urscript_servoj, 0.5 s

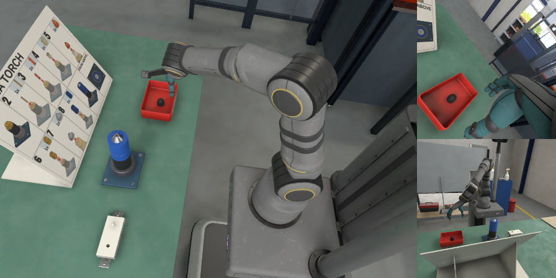R joints -3 12 -39 113 -34 37 74, 386 -296 151, 0 0 -100, 11 -99 0, 70, tips 12 -2 105, 18 80 106, 3 80 106. Torso joints 565. Base. Camera 304 345 815, -5 -57 -82, -99 -9 12
servoj([-0.0552, 0.2128, -0.6742, 1.9741, -0.6019, 0.6499, 1.2986])
rq_move(35)
set_thumb([0.012, -0.002, 0.105])
set_index([0.018, 0.080, 0.106])
set_middle([0.003, 0.080, 0.106])
set_torso([0.565])
set_base([0.000, 0.000, 0.0000])

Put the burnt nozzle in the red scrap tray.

servoj([-0.0573, 0.2076, -0.6737, 1.9727, -0.6010, 0.6601, 1.2952])
rq_move(34)
set_index([0.018, 0.080, 0.105])
set_base([0.000, 0.000, -0.0002])
